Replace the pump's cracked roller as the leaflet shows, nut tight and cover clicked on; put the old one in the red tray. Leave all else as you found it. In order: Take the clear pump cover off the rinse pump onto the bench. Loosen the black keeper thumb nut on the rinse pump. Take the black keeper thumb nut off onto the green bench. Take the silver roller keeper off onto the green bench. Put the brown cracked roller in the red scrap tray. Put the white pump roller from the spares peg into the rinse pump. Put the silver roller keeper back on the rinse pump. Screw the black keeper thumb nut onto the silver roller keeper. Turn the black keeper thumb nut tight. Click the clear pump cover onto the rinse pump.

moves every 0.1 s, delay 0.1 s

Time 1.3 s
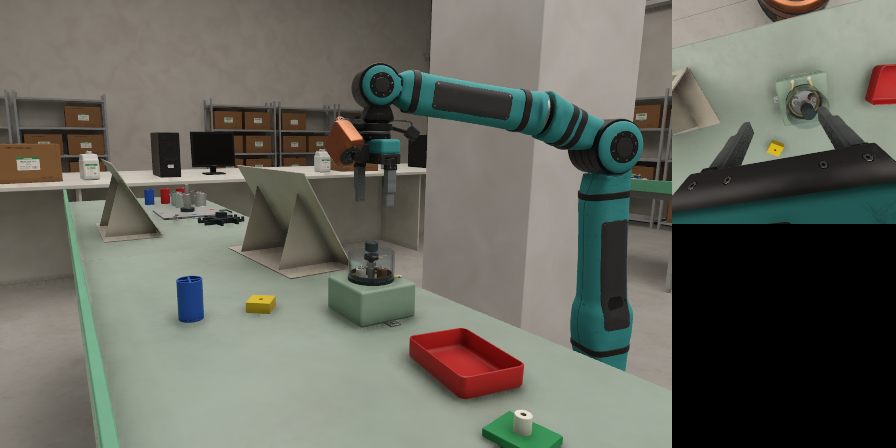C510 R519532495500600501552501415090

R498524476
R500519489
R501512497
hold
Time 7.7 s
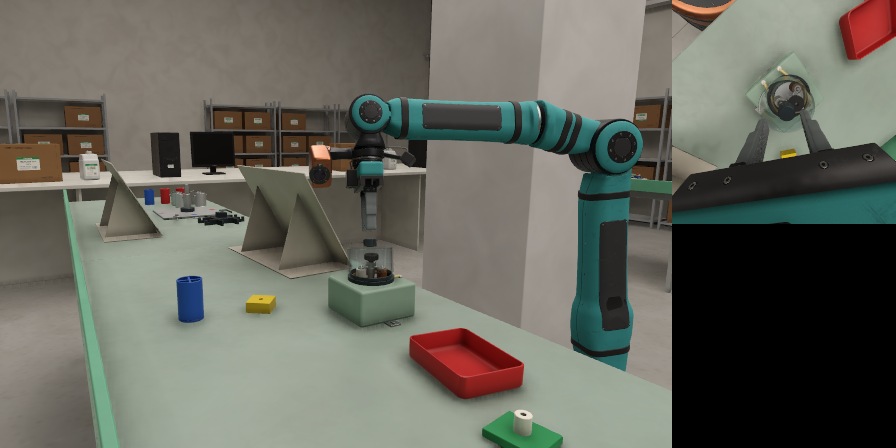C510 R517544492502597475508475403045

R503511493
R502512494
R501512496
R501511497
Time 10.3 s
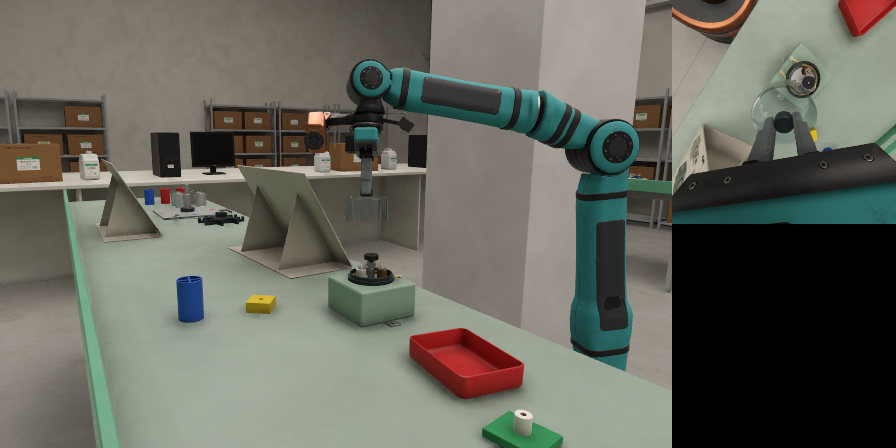C510 R516528506499599485486485402025

R499560532508515499500
R500566524508515499500
R501569517507515498500
R501569512507515498500
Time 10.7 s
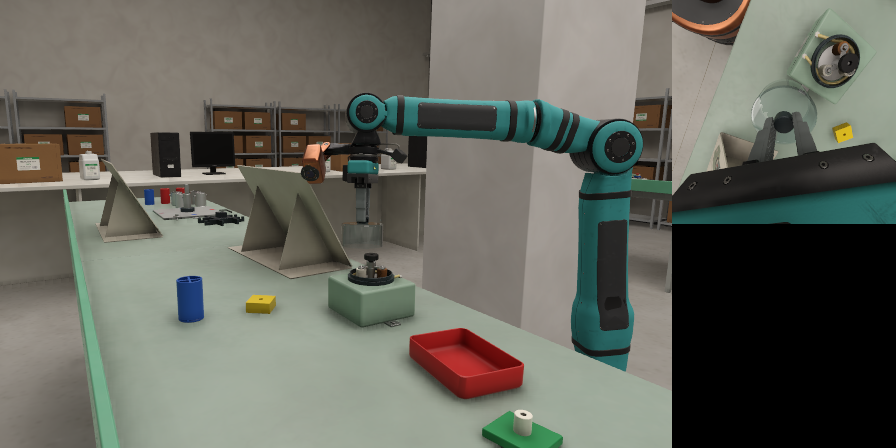C510 R515546516499600492470492405025

R502563508506514499500
R502555505506512499500
R502541503
R502528501
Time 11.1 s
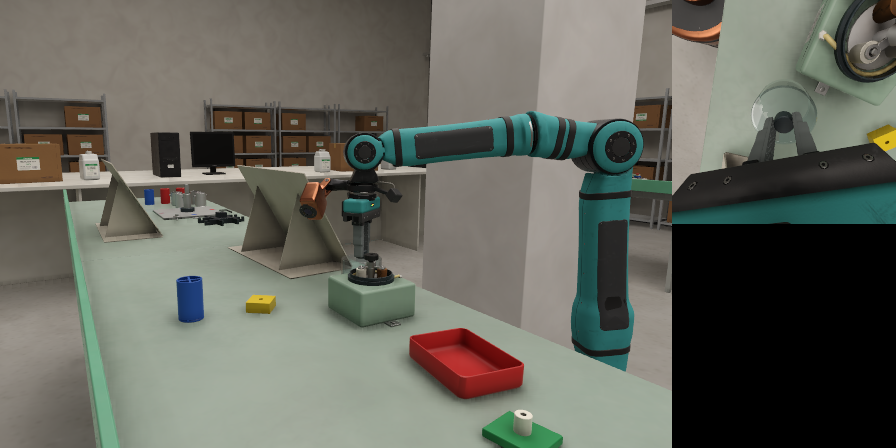C510 R515566519500600499456499410025

R501515500
hold
hold
hold
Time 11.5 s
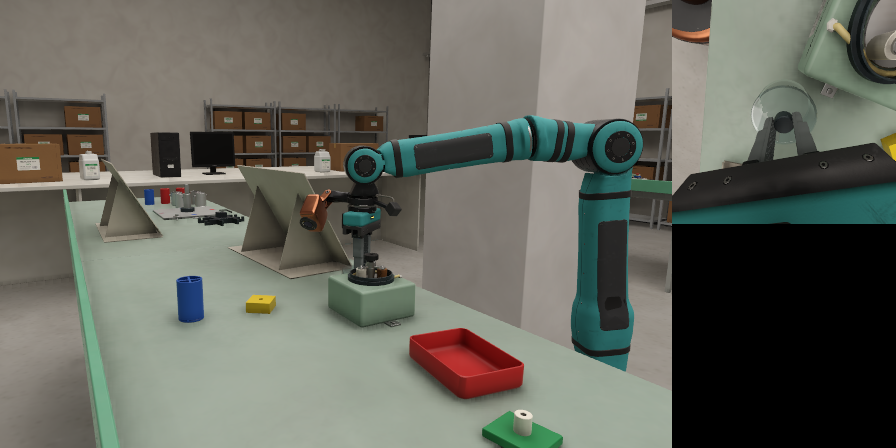C510 R515571519500600501454500411025

R501501500499500500521
hold
hold
hold
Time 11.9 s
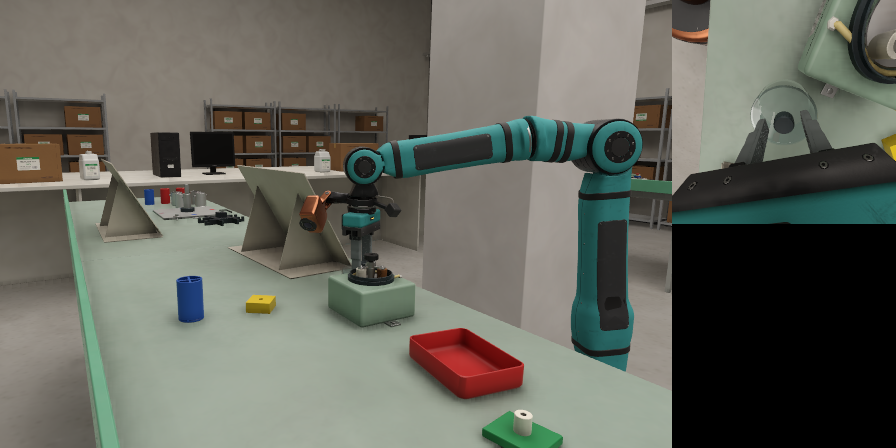C510 R515572519500600500454500411046

R502497499
R501490499500501500500
R501482498500503500500
R501477494500510500500
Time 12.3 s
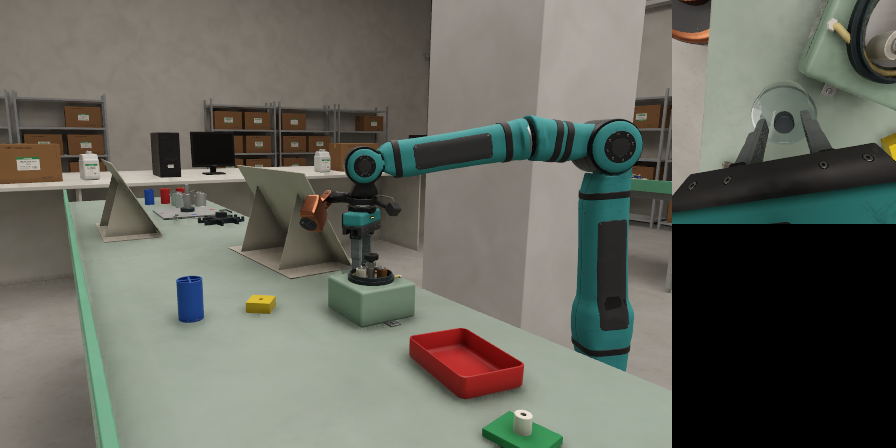C510 R515570519500600500454500411046

R502475488500517500500
R502477482500522500500
R503479477500525500500
R502481475500526501500
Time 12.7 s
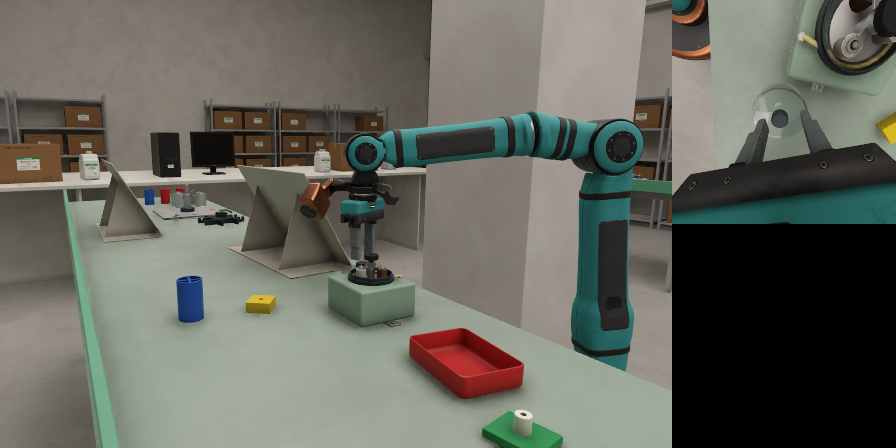C510 R515563516500600500440500420046

R503483474500526500500
R503484473500526500500
R503485473500526500500
R503486472500526500500
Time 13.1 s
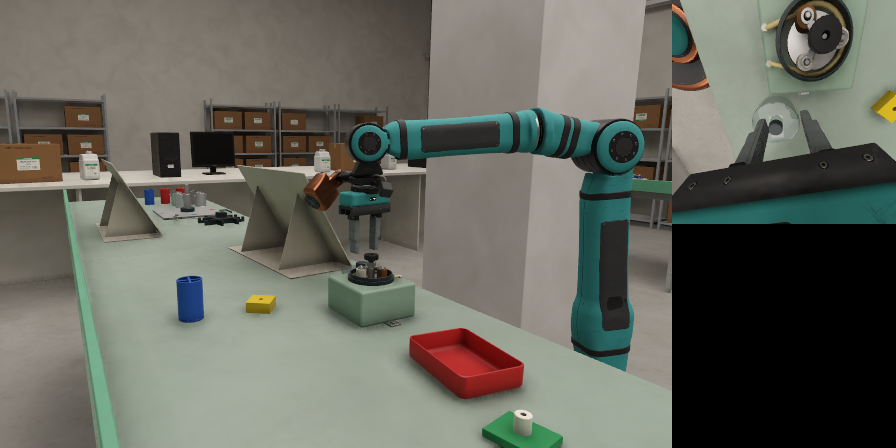C510 R516558508500600500420500440046

R503487472500526500500
R503487472500526500500
R502488472500526500500
R503489471500526500500
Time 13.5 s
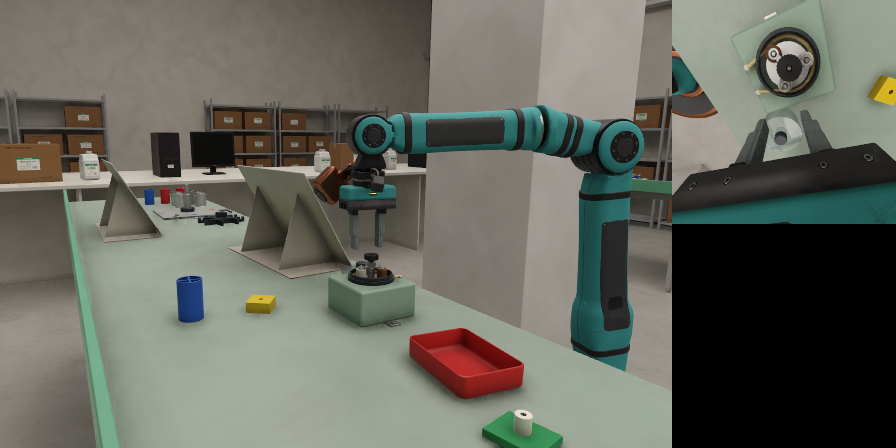C510 R517555499500600500406500465046

R503490471500526500500
R503491470499526500500
R503494471499526500500
R502501475499523500500
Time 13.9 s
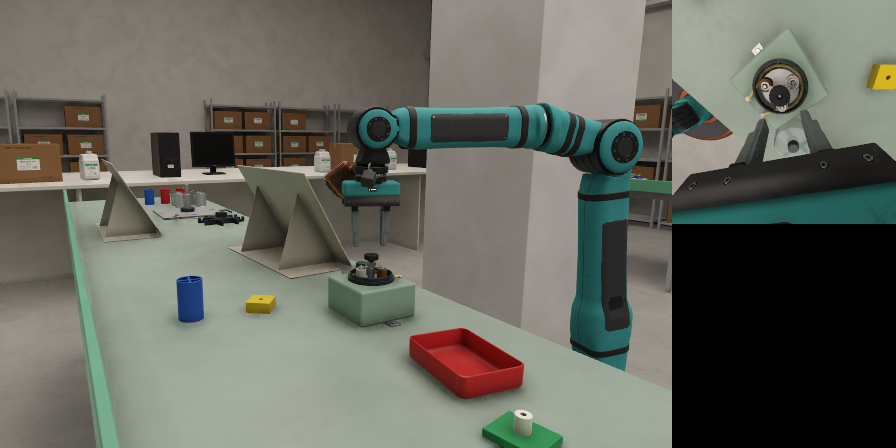C510 R517552490500600500400500493046

R502508480500519500500
R501514488500512500500
R502515494500507500500
R501511498
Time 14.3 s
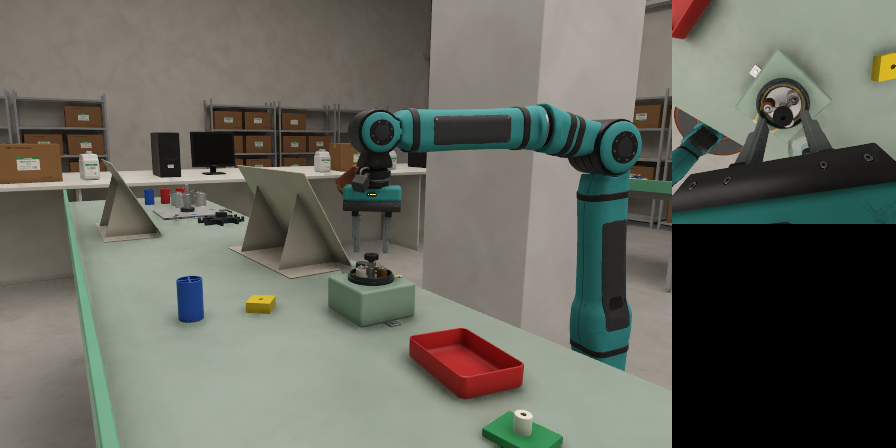C510 R518554484500600500401500513046

hold
R501501500
hold
R501499500500500500460
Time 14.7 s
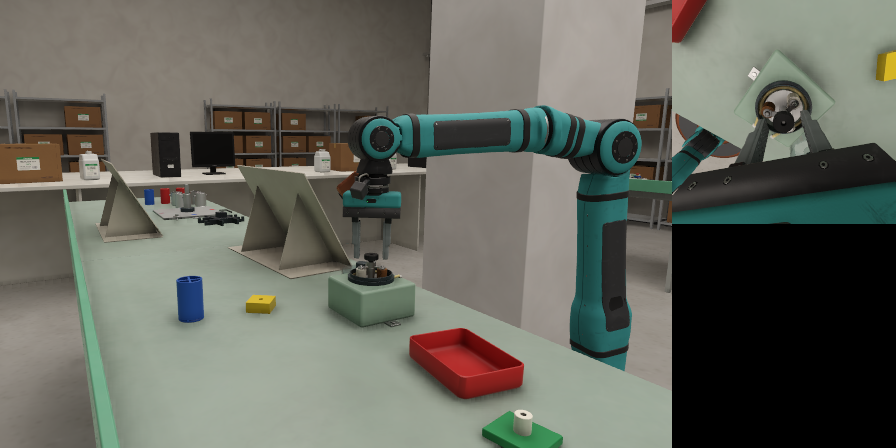C510 R518557484500600500401500515046

R501499500500500500460
R501499500500500500460
R501499500500500500473
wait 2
R501499500500476500500
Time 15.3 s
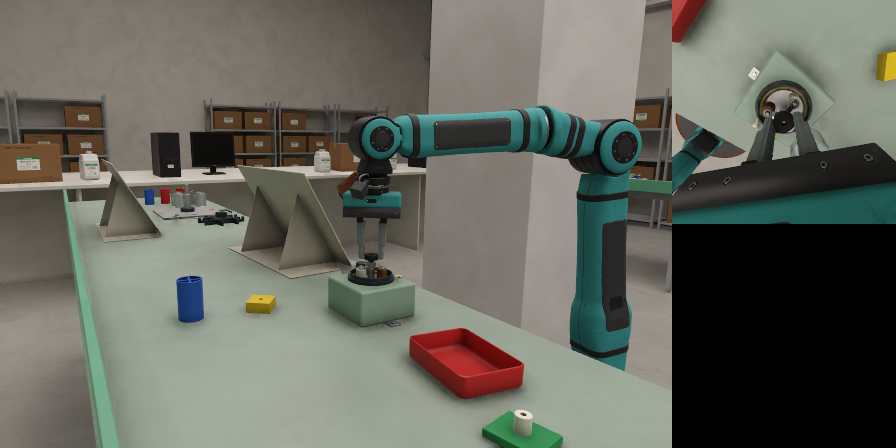C510 R518557484500600500401500515027

R501499500500453500500
R501499500500433500500
R501499500500426500500
R501499500500424500500
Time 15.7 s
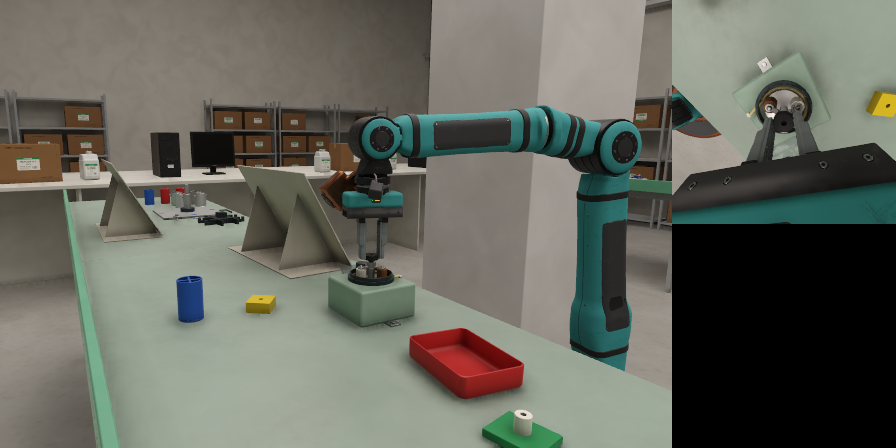C510 R518557484500600500405500469027

R501499500500423500500
R501499500500422500500
R501499500500422500500
R501499500500422500500
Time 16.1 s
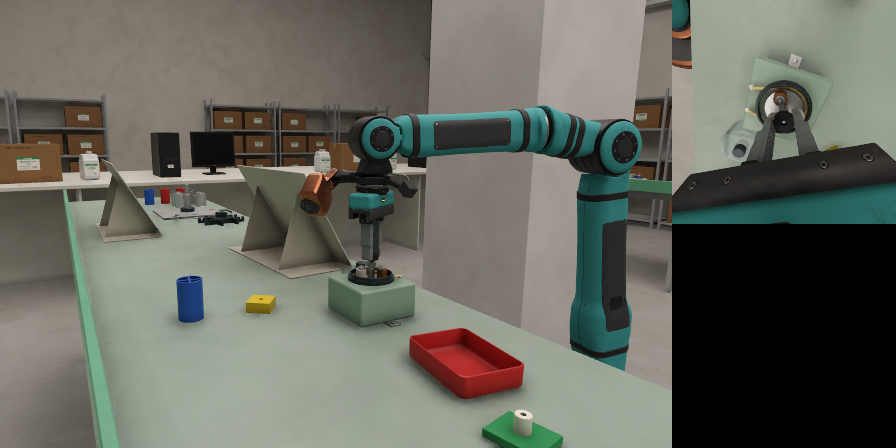C510 R518557484500600500459500409027

R501499501501423500500
R501499501501423500500
R501499501501423500500
R501499501501422500500
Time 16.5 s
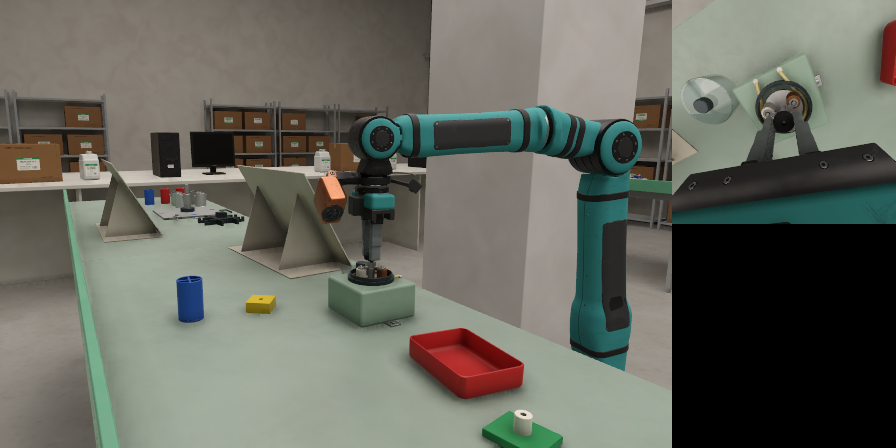C510 R518557483500600500540500408027

R501499501501422500500
R501500501501422500500
R501500501501423500500
R501500501501423500500
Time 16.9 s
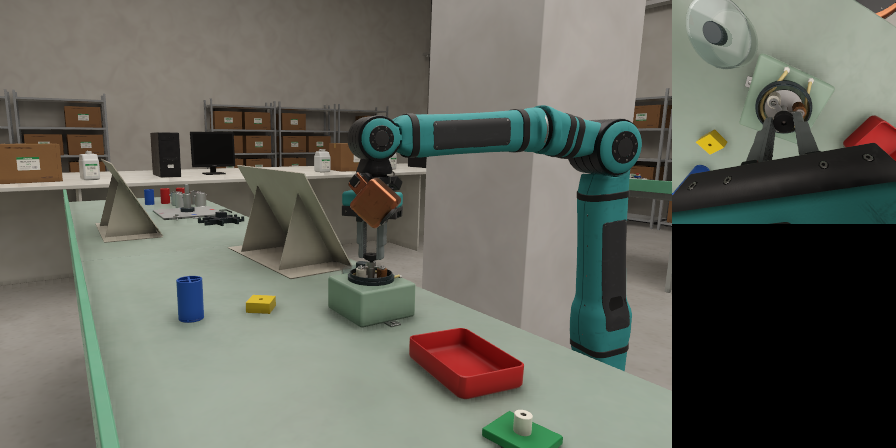C510 R518557483500600499595500469027

R501500501501423500500
R501500501501422500500
R501500501501422501500
R501500501501422501500
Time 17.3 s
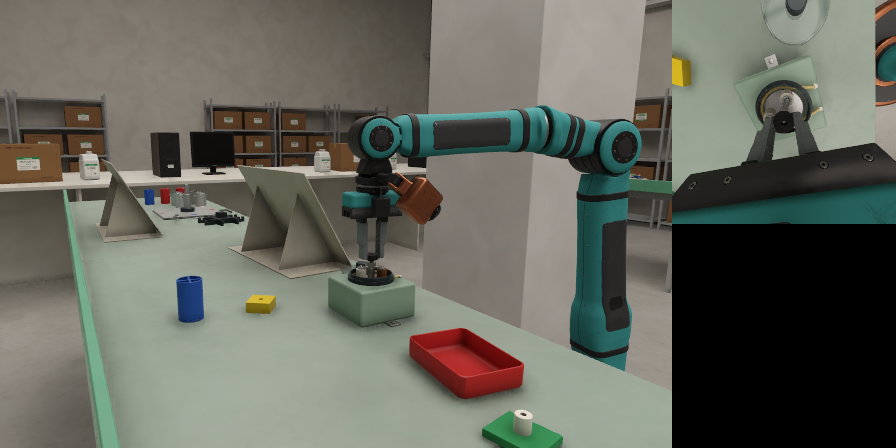C510 R518556483500600500587500549027

R501500501501426500500
R501500501500446500500
R501500501500469500500
hold
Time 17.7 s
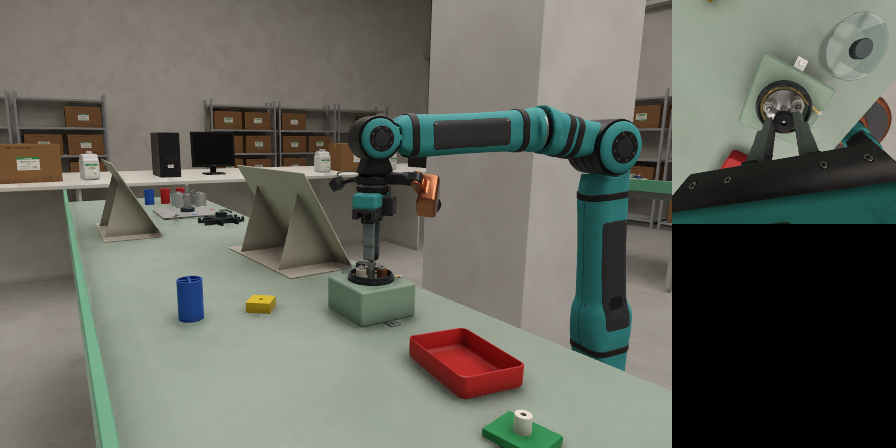C510 R518556483500600500532500595027

hold
hold
hold
R501500501500523500510
R501500501500546500508
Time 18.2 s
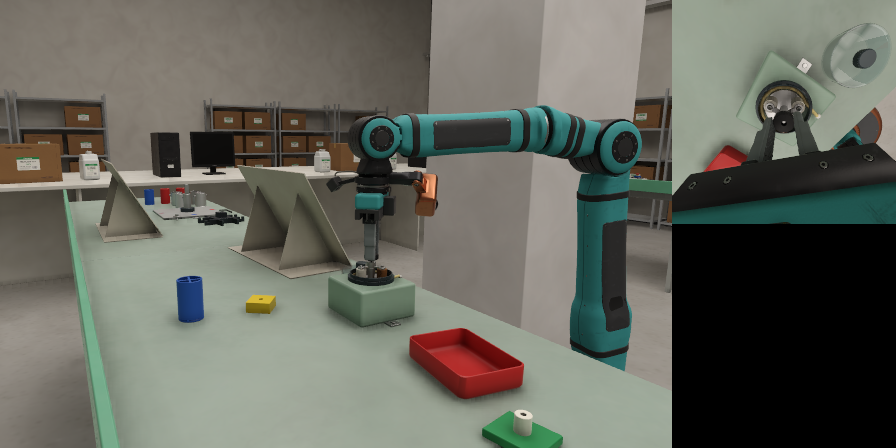C510 R518556483500600500526500597027

R501500501500567500500
R501499500500575500500
R501498500500577500500
R501499500500577500500
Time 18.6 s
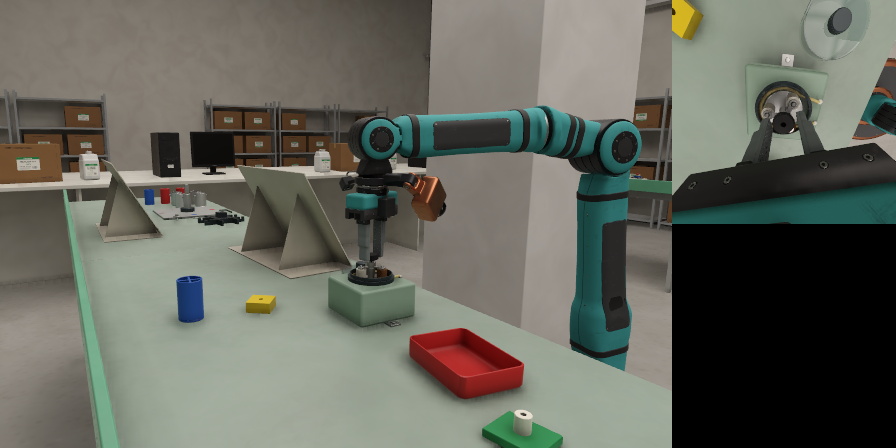C510 R518557484500600500573500568035

R501499500500578501500
R501499500500578501500
R501498500500578501500
R501498500499577501500
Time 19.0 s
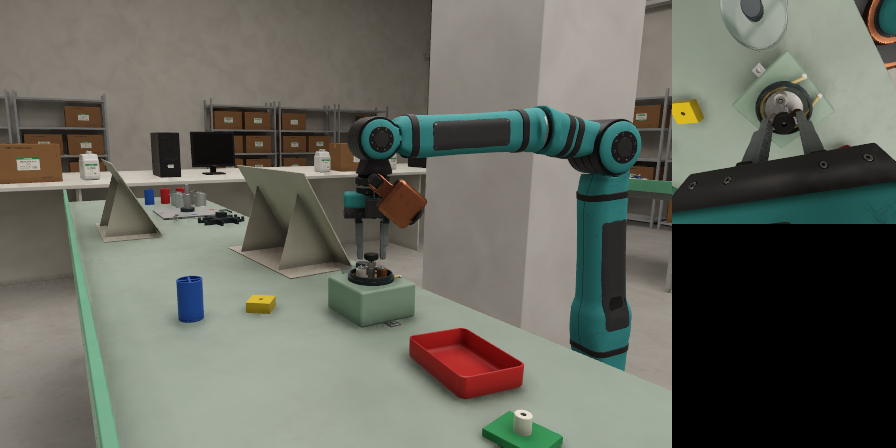C510 R518557484500600501600500491035

R501499500499577501500
R501499500500577501500
R501499500500578500500
R501499500500578500500
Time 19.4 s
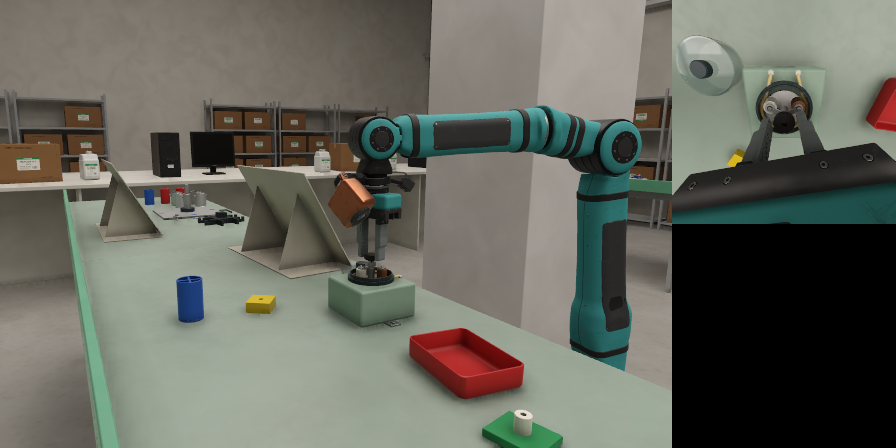C510 R518557484500600500560500420035

R501499500500578500500
R501499500500577501500
R501499500500577501500
R501499500500577501500
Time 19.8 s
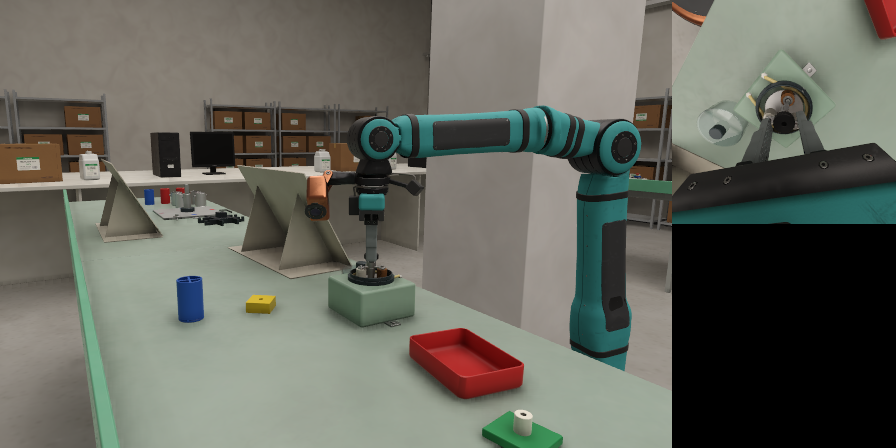C510 R518557484500600500481500402035

R501499500500577500500
R501499500500578500500
R501499500500578500500
R501498501500578500500
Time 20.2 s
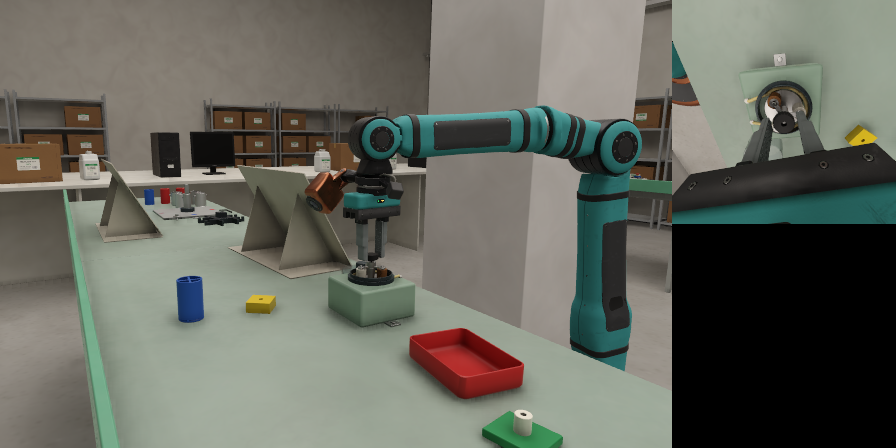C510 R518557484500600500415499448035

R501498501500577500500
R501499500500577499500
R501499500500577499500
R501499500500574499500
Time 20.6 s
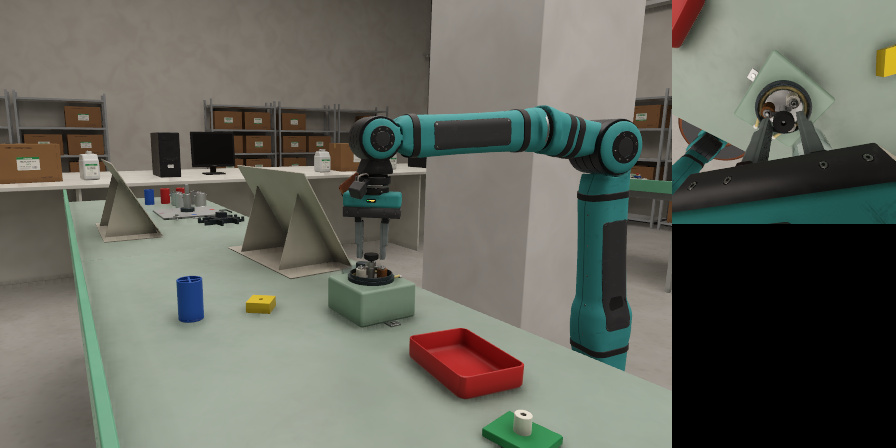C510 R518557484499600500404499529035

R501499500500554500500
R501499500500528500466
R501499500500490500500
R501499500500458500500
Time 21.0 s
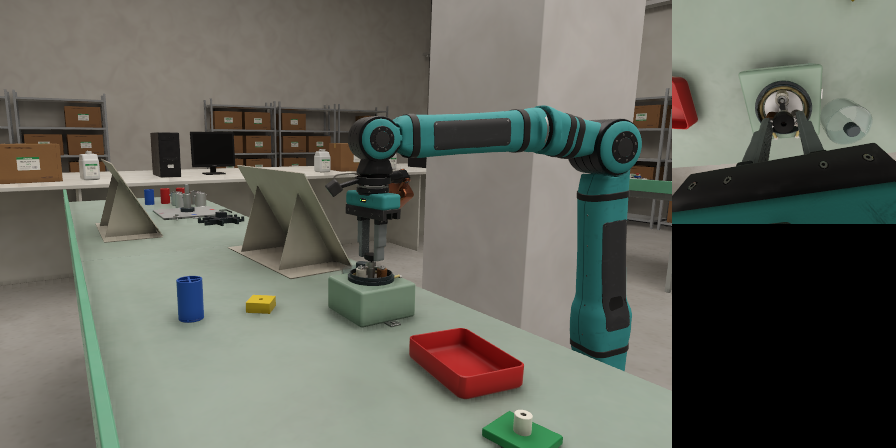C510 R518557484500600500441500581027

R501499501500436500500
R501499501500426500500
R501499501500423500500
R501499500500423500500
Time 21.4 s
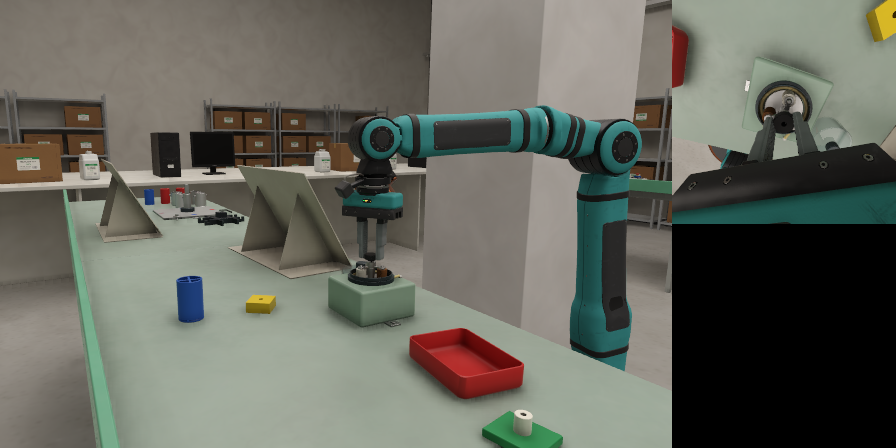C510 R518557484500600500409500540026

R501499500500423500500
R501499500500423500500
R501499500500422500500
R501499500500422500500
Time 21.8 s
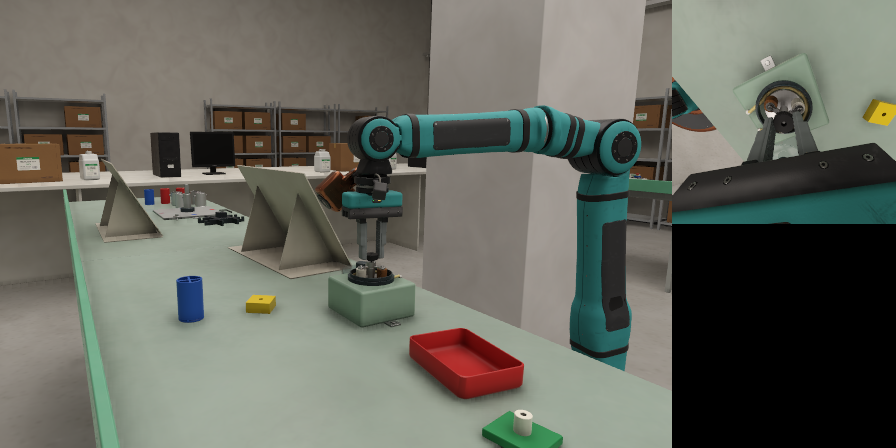C510 R518557484500600500408500460026

R501499500500422500500
R501499500500422500500
R501499501500423500500
R501499501500423500500
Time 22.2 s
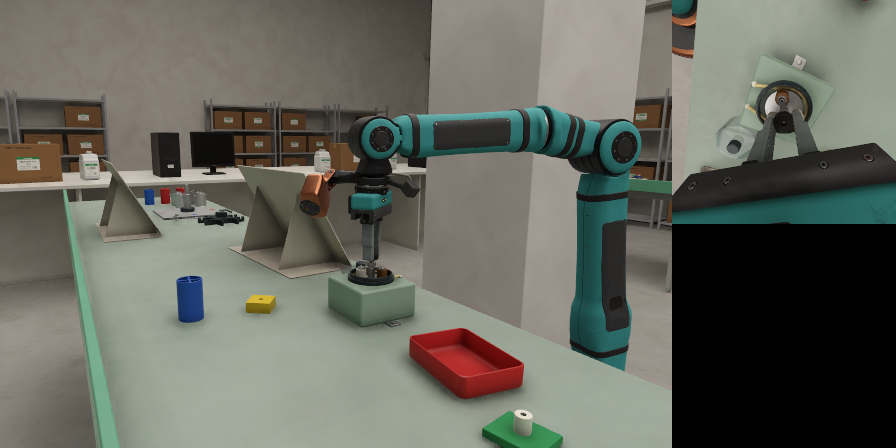C510 R518557484500600501469500405026

R501499501500423500500
R501499501500422500500
R501499501500422499500
R501499501500422499500
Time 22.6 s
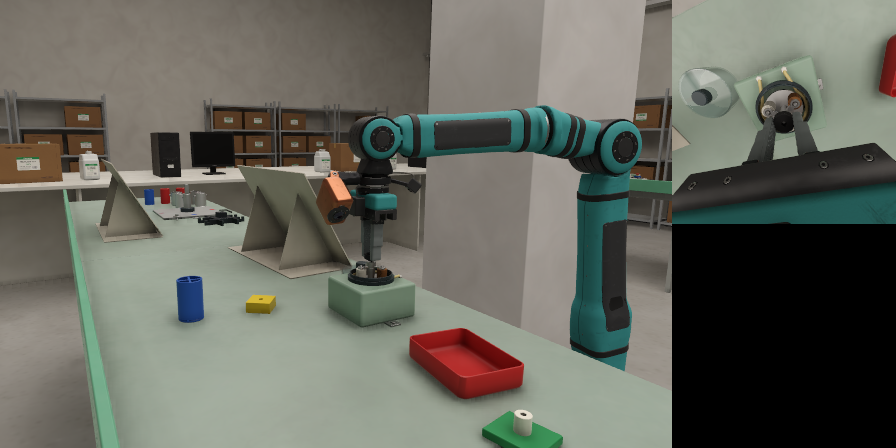C510 R518557483499600500549501413025

R501499501500423499500
R501499501500423500500
R501499501500423500500
R501499501501422500500
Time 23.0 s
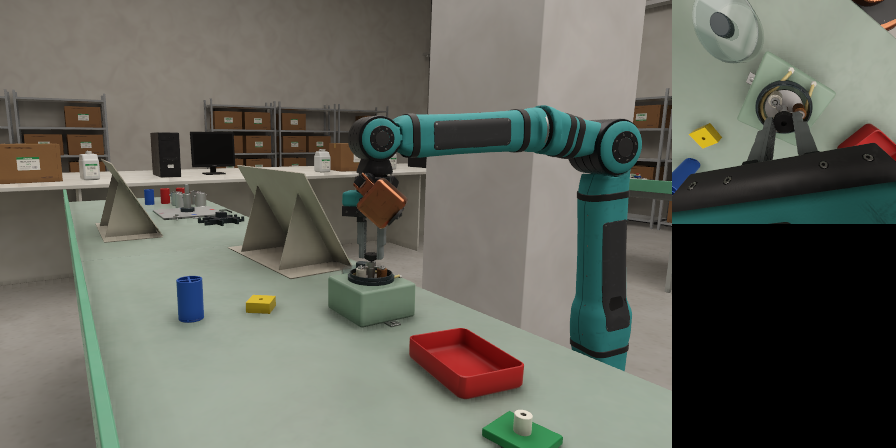C510 R518557483499600500598500478025

R501499501501422500500
R501500501501422500500
R501500501501423500500
R501500501501427500500
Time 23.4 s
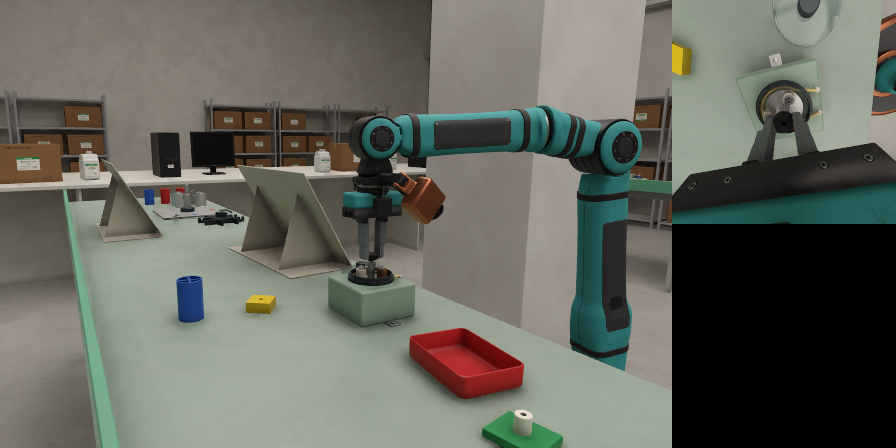C510 R518557483500600499581501558025

R501500501501446500500
R501500501501468500500
hold
hold
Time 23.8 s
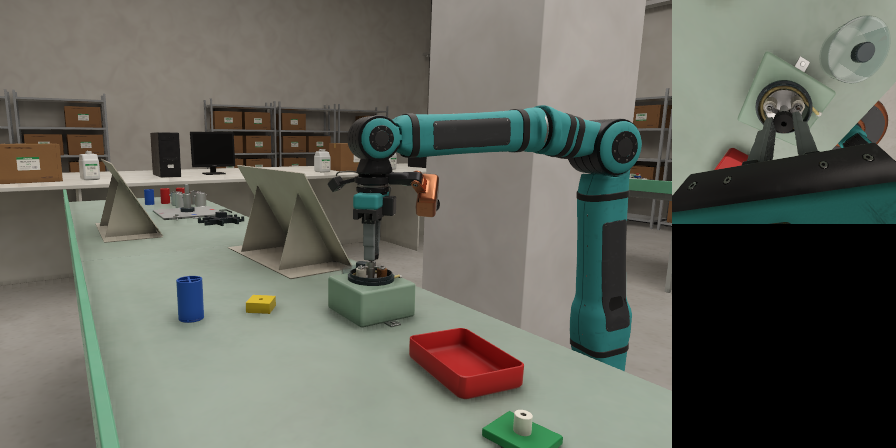C510 R518556483500600499529500596025

hold
hold
R501500501500524500510
R501500501500547500500
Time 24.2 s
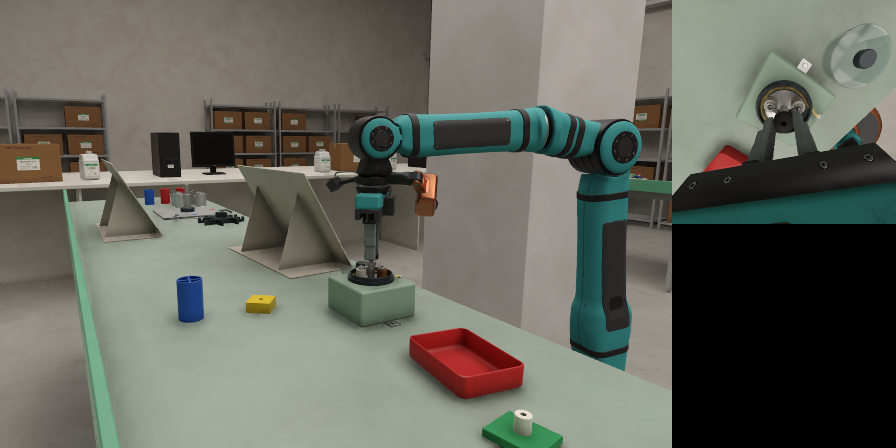C510 R518556483500600500525500597025

R501500501500567500500
R501499500500575500500
R501498500500577500500
R501498500500577500500
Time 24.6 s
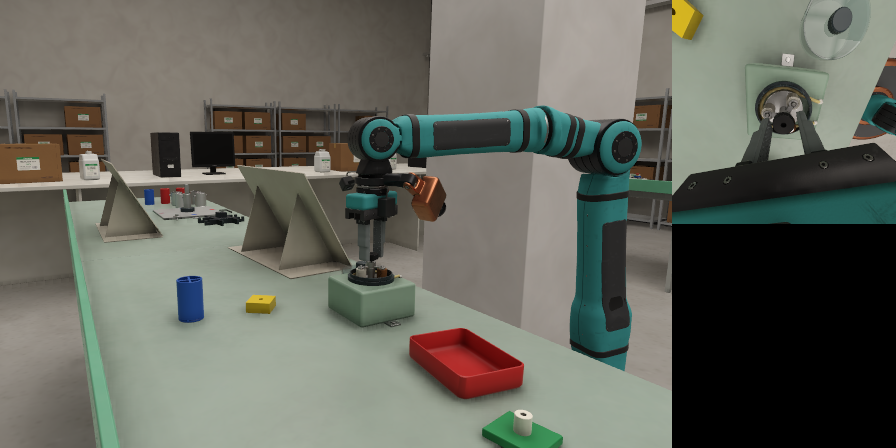C510 R518557484500600500573500568035

R501499500500577500500
R501499500500577500500
R501499500500578501500
R501499500500578501500
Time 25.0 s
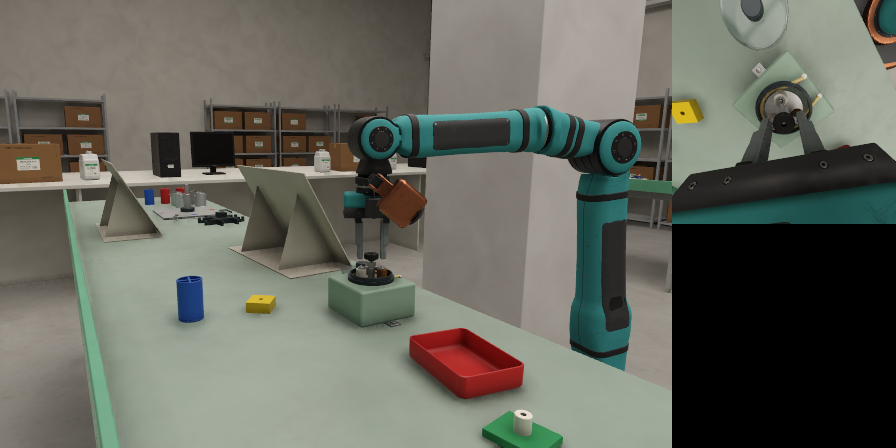C510 R518557484500600500600500491035

R501498500500578501500
R501499500500577501500
R501499500500577501500
R501499500500577501500
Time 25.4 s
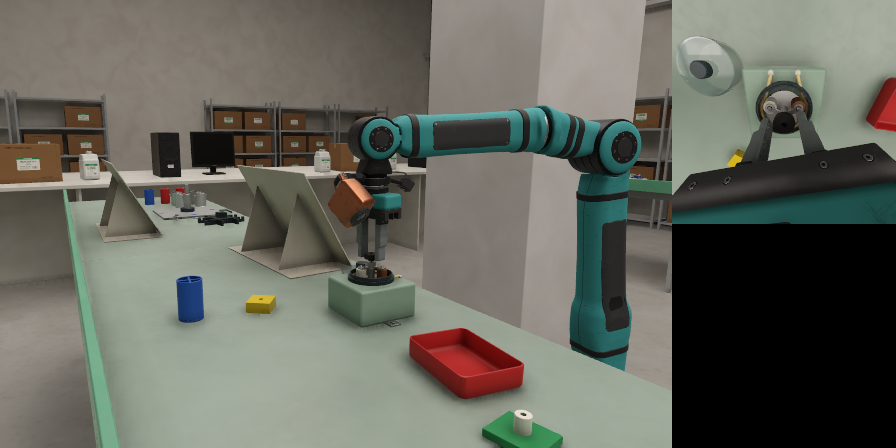C510 R518557484500600500560500420035

R501499500500578501500
R501498500500578500500
R501499500500578500500
R501499500500577500500
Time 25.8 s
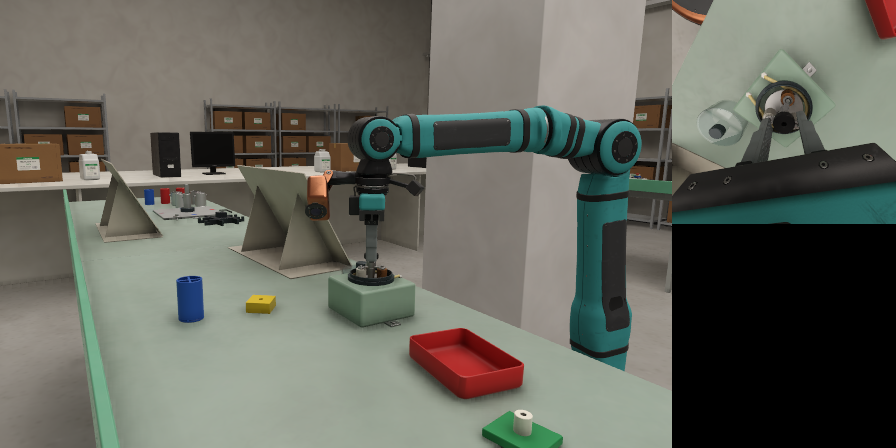C510 R518557484500600500481500402035

R501499501500577500500
R501499501500577500500
R501499500500578500500
R501499500500578500500
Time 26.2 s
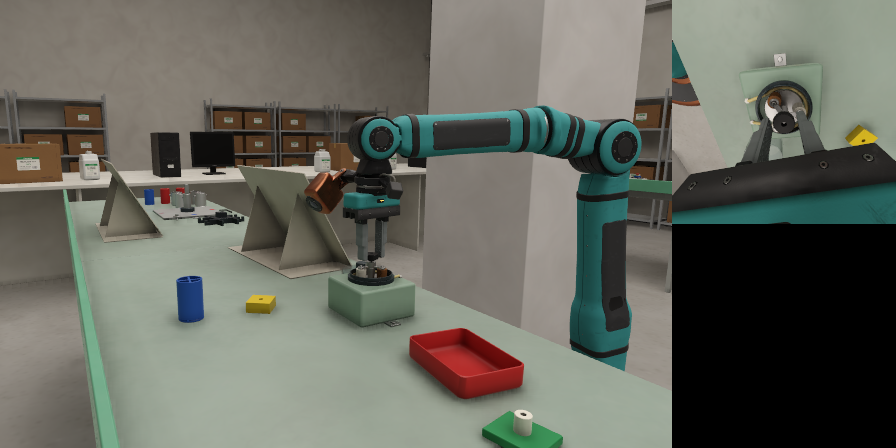C510 R518557484500600500415500448035

R501499500501578500500
R501498500501577500500
R501499500500577500500
R501499500500573500500
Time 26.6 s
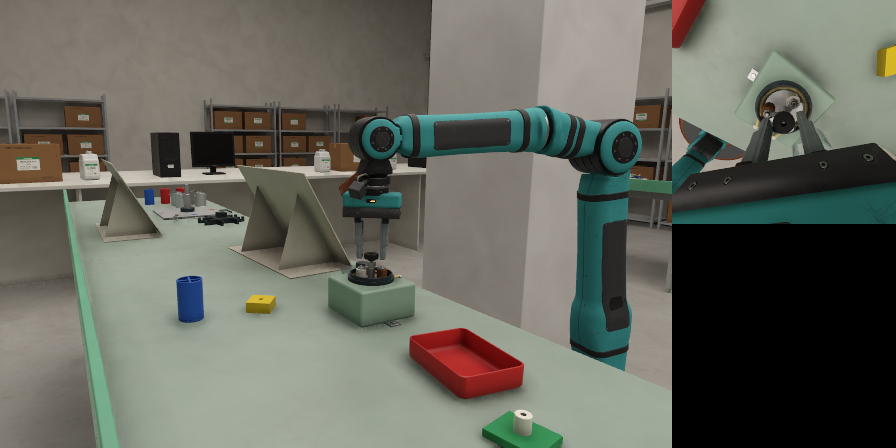C510 R518557484500600500404500529035

R501499500500554500500
R501499500500528499465
R501499500500490499500
R501499500500458500500
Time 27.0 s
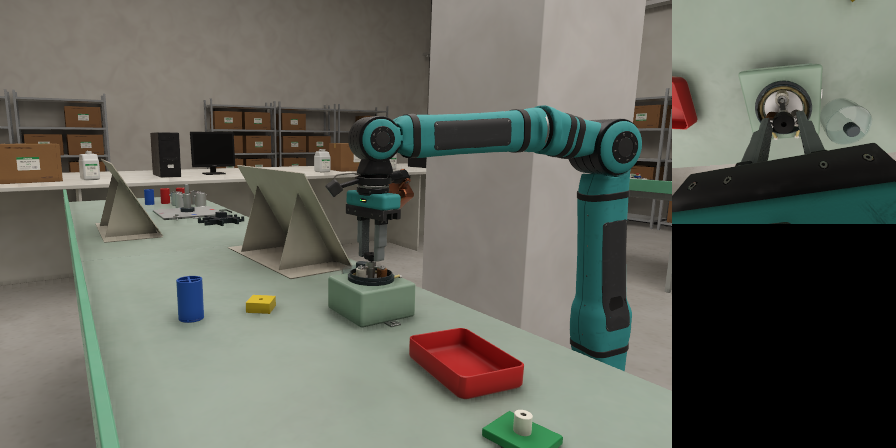C510 R518557484499600500441499581034

R501499501500436500500
R501499501500426500500
R501499501500423500500
R501499500500423500500
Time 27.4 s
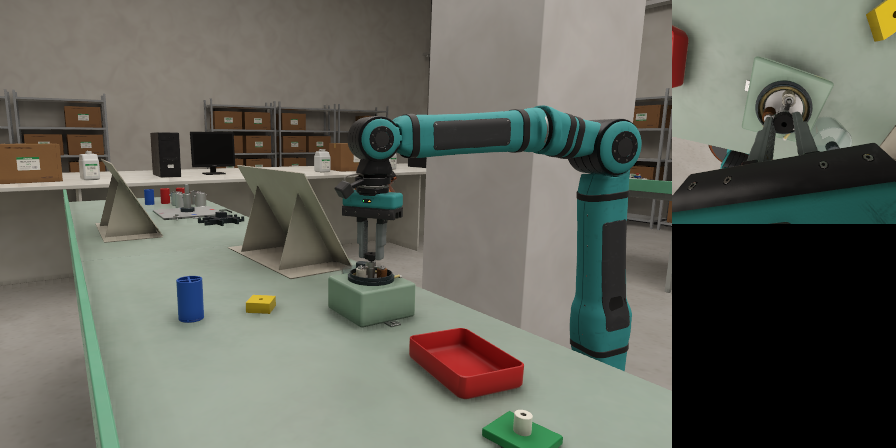C510 R518557484500600500409500541025

R501499500500423500500
R501499500500423500500
R501499500500422500500
R501499501500422500500
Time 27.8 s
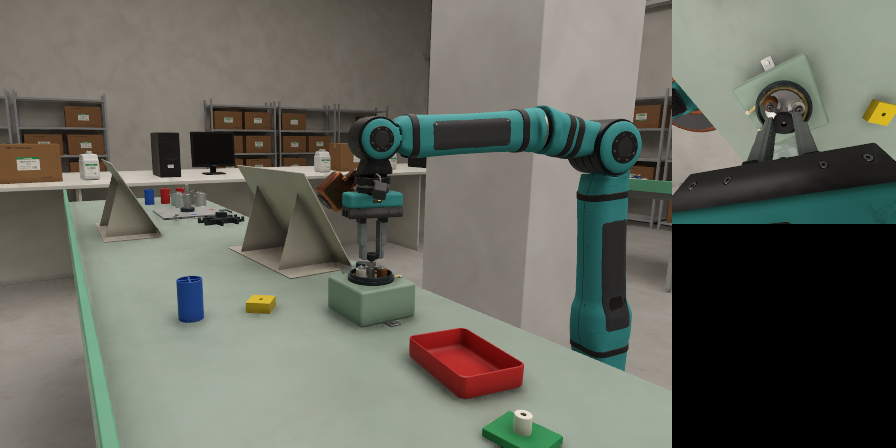C510 R518557484500600500408500460025

R501499501500422500500
R501499501500423500500
R501499501500423500500
R501499501500423500500
